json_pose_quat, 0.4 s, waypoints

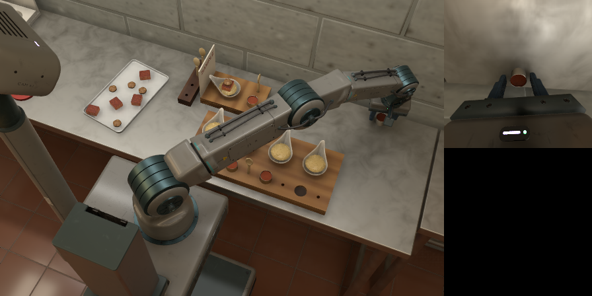R 651 -449 22, 17 2 -99, -18 98 -1, 51. Base. Camera -364 -349 1279, 49 22 -85, 39 -92 -1
{"arm": {"position": [0.651, -0.449, 0.022], "rotation": [0.085, -0.088, 0.992, 0.002], "gripper": 0.051}, "base": [0.000, 0.000, 0.000]}

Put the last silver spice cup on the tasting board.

{"arm": {"gripper": 0.031}}
